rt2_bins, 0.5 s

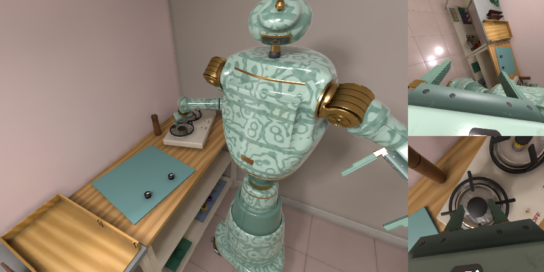R -9 -617 116, -12 -47 -87, -97 25 0, 55. L 260 369 463, 53 -52 -67, -31 -85 41, 110. Base. Camera 686 335 842, -56 -59 -58, -70 71 -6

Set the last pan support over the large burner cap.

0 128 128 115 128 128 130 121 128 128 128 128 128 128 0 128 128 128
